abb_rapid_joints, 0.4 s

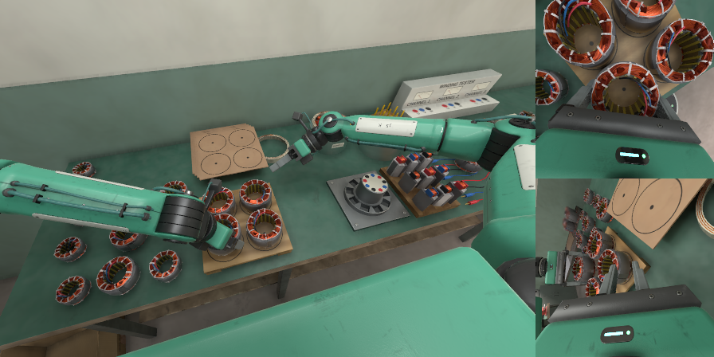R joints 77 57 -95 99 -45 46 -26, 574 -170 111, 0 82 -58, 65 -44 -62, 28. L joints 93 27 -115 132 57 -63 70, 406 25 76, 24 -24 -94, -71 -71 0, 99. Torso joints 626. Base. Head -16 50. Camera 131 -22 612, 62 -17 -77, -27 -96 0
T_ROB_R: MoveAbsJ [76.9,56.9,-95.2,99.4,-45.2,45.9,-26.0], vmax, fine, tool0;
T_ROB_R: g_MoveTo 27.8;
T_ROB_L: MoveAbsJ [93.3,26.8,-114.6,132.1,56.6,-63.0,69.8], vmax, fine, tool0;
T_ROB_L: g_MoveTo 98.9;
Set_torso [626.1];
Set_base [0.0,0.0,0.0];
Set_head [-15.5,49.8];

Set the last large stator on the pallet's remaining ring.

T_ROB_R: MoveAbsJ [74.6,56.2,-94.0,95.2,-38.0,47.5,-20.7], vmax, fine, tool0;
T_ROB_L: MoveAbsJ [93.7,26.9,-114.4,132.6,56.9,-63.2,69.9], vmax, fine, tool0;
T_ROB_L: g_MoveTo 88.6;
Set_base [0.1,0.1,0.0];
